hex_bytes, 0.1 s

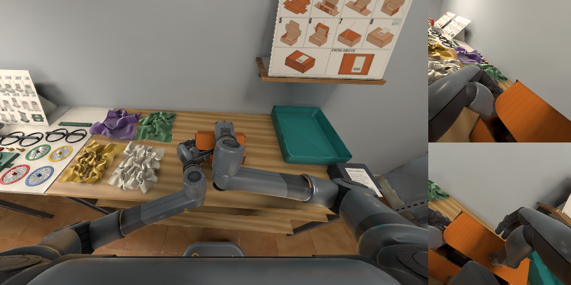R 24 429 384, 1 91 42, 3 -42 91, 40, tips 16 18 124, 26 75 125, 6 75 125, -15 76 121. L -86 490 407, 33 42 85, 90 13 -41, 0, tips 16 -35 124, 24 -52 125, 6 -49 122, -13 -48 120. Base. Head 0 50. Camera 1397, 0 77 64, 100 0 0

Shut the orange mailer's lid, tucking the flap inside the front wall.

807809828800800800939800800800800800800800800800800800800800800800800800800FFF8008008008008008008008008008008008007FF8007FD800800
